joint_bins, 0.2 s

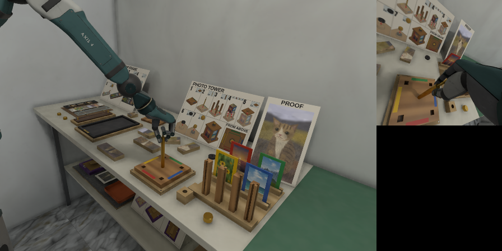R joints 86 39 103 1 7, 119 -601 151, 7 1 -100, -2 -100 -1, 1, tips 12 35 125, 18 57 125, 7 44 70. Torso joints 745. Base. Camera -644 -469 535, 88 -26 -39, -26 -96 5

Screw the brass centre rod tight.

128 128 128 128 128 0 128 123 129 127 133 130 128 128 128 128 128 128 128
